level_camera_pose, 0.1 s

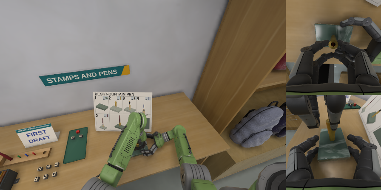R -3 769 375, -91 37 -16, -18 0 98, 73, tips 18 -45 147, 18 44 147, -18 46 146, -18 -48 146. L -29 718 351, 0 100 1, 96 0 29, 16, tips 20 16 146, 18 -17 146, -18 -5 142, -18 5 142. Base. Camera 800, 0 66 76, 100 0 0
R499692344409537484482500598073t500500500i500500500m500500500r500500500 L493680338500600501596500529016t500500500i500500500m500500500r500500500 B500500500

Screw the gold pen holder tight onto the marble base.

R499693343409537483482500598073m500459491r500543491 L492679337500600500600500507002t499480490i500531484m500518489r500481489
